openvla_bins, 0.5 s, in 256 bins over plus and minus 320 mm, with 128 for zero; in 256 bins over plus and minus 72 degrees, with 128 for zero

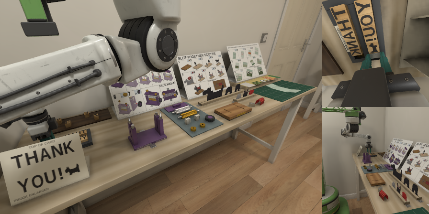R -427 154 562, 3 88 48, 48 41 -77, 28. Base. Camera 414, -4 -89 -46

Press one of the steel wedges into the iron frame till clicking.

128 131 130 126 128 127 54 128 128 128
